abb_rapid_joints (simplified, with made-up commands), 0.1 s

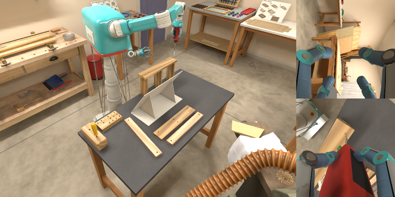R joints 96 75 -85 93 -71 91 -56, 476 -359 443, -3 0 -100, 4 -100 0, 35, tips 0 -23 122, 25 0 122, 0 25 123, -24 0 122. L joints 56 14 -128 67 141 84 -166, 508 97 97, 96 -29 2, 19 68 71, 56, tips 0 34 123, 34 0 123, 0 -35 123, -35 0 123. Torso joints 593. Base. Camera -480 -1518 1033, 39 65 -65, 86 -51 1
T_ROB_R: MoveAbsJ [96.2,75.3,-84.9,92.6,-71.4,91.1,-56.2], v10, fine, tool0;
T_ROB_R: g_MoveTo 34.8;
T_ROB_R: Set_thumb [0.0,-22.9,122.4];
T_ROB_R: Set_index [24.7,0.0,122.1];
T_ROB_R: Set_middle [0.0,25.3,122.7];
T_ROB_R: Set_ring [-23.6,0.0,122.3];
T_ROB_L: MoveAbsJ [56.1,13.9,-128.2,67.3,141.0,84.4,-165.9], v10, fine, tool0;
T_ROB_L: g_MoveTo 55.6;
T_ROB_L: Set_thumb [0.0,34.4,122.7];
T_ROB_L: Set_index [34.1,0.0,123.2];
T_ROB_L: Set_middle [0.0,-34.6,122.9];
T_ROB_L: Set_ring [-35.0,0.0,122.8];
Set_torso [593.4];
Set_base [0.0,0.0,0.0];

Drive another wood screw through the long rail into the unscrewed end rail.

T_ROB_R: MoveAbsJ [96.4,75.7,-84.8,93.0,-71.3,91.1,-56.1], v50, fine, tool0;
T_ROB_R: g_MoveTo 20.0;
T_ROB_R: Set_thumb [0.0,9.1,100.3];
T_ROB_R: Set_index [-18.3,3.0,86.1];
T_ROB_R: Set_middle [0.0,-20.5,84.1];
T_ROB_R: Set_ring [19.4,3.0,86.3];
T_ROB_L: MoveAbsJ [56.4,14.1,-128.4,67.6,140.7,84.3,-165.8], v30, fine, tool0;
T_ROB_L: g_MoveTo 55.3;
T_ROB_L: Set_thumb [0.0,34.9,122.5];
T_ROB_L: Set_index [34.5,0.0,123.3];
T_ROB_L: Set_middle [0.0,-34.3,122.7];
T_ROB_L: Set_ring [-35.5,0.0,122.8];
Set_base [2.2,0.0,0.0];
